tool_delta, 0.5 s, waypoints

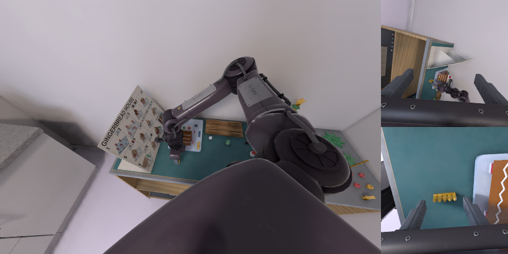R -69 654 307, 0 100 0, 9 0 100, 66. L -474 350 -179, 4 50 87, -10 -86 50, 110. Base. Head -38 52. Camera 715, 0 79 61, 100 0 0

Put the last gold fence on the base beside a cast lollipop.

R499499530500500497500 L500500500 B500500500
